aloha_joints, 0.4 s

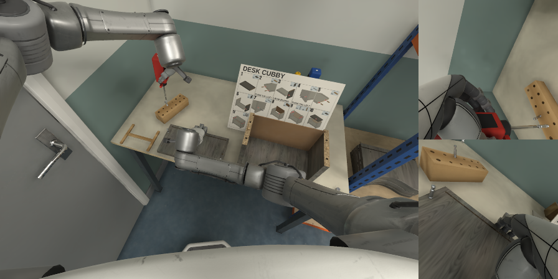R joints 34 6 -65 70 -3 -79 92, 610 18 806, -3 1 -100, 94 -35 -3, 104, tips 6 -37 116, 25 137 117, 6 136 119, -11 136 116. L joints 90 31 -97 67 -127 59 -142, 787 117 1067, 18 55 -82, -92 39 6, 36, tips 14 -24 134, 25 -76 136, 8 -75 135, -10 -74 131. Torso joints 888. Base. Head -5 56. Camera 128 -6 1574, 55 -5 -83, -9 -100 0
[1.565, 0.539, -1.697, 1.168, -2.225, 1.038, -2.484, 0.35, 0.014, -0.024, 0.134, 0.025, -0.076, 0.136, 0.008, -0.075, 0.135, -0.010, -0.074, 0.131, 0.590, 0.100, -1.127, 1.230, -0.056, -1.371, 1.604, 1.00, 0.006, -0.037, 0.116, 0.025, 0.137, 0.117, 0.006, 0.136, 0.119, -0.011, 0.136, 0.116, 0.888, 0.000, 0.000, 0.000, -0.089, 0.976]

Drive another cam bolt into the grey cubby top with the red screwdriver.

[1.584, 0.663, -1.774, 1.575, -2.368, 1.138, -2.267, 0.20, 0.028, -0.075, 0.110, 0.022, -0.045, 0.124, 0.006, -0.063, 0.131, -0.010, -0.065, 0.129, 0.587, 0.099, -1.135, 1.222, -0.071, -1.364, 1.616, 1.00, 0.004, -0.029, 0.121, 0.025, 0.136, 0.118, 0.007, 0.135, 0.119, -0.012, 0.135, 0.117, 0.887, 0.000, 0.000, 0.000, -0.088, 0.976]
